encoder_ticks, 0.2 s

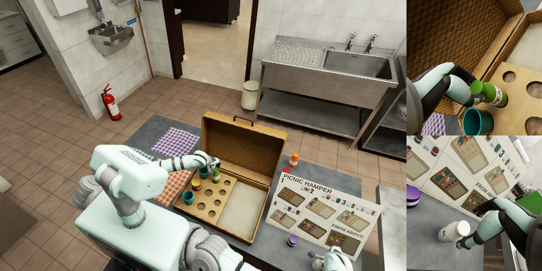R joints -36 90 0 90 80 -20 32, 296 -648 926, 0 0 -100, 92 -39 0, 70, tips 12 -2 105, 18 81 105, 3 81 106. L joints 52 12 -50 76 44 -78 65, 538 -44 930, 2 -3 -100, -94 34 -2, 24, tips 11 -20 104, 16 -58 105, 3 -55 105. Torso joints 347. Base. Camera -158 -328 1944, 64 32 -70, 41 -91 -5
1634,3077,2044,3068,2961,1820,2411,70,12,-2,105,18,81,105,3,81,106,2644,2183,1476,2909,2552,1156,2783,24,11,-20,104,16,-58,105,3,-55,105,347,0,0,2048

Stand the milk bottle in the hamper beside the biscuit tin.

1706,3032,1987,3042,2935,1808,2399,71,12,-2,105,18,81,105,3,81,106,2644,2184,1477,2910,2553,1155,2783,9,14,-51,91,16,-34,96,4,-45,101,347,0,0,2048
